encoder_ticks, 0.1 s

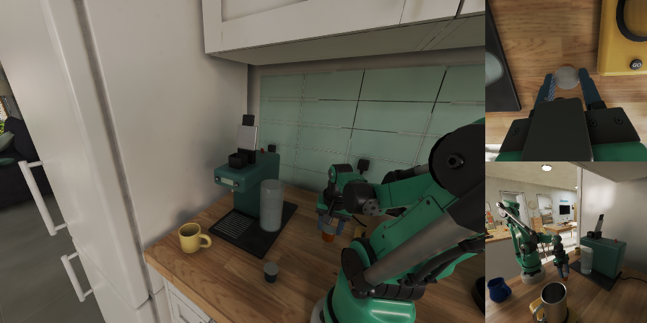R joints 63 -25 127 -5 77 21, 86 -201 91, 3 -25 -97, -99 -13 1, 35. Camera 52 263 427, 52 -78 -35, -83 -56 0
2760,1768,3497,1987,2918,2283,35

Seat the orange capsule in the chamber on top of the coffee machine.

2672,1680,3303,1981,2917,2307,31
